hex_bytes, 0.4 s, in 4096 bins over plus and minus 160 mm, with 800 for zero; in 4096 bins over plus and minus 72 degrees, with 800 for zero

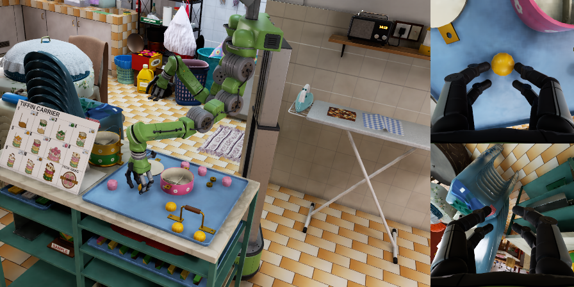R -286 807 2097, -52 85 8, 40 33 -86, 35, tips 18 -26 147, 18 25 146, -18 25 146, -18 -26 146. L -213 914 1320, 4 100 5, 77 0 -64, 40, tips 18 28 146, 18 -29 146, -18 -28 146, -18 28 146. Base. Camera 1761, 5 46 89, 99 -11 0

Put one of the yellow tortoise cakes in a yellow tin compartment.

800800800800800800B7A8008008008008008008008008008008008008007FE805800800800DDA8007DF7F28008377F280082E7EE8007CB7EF800800800
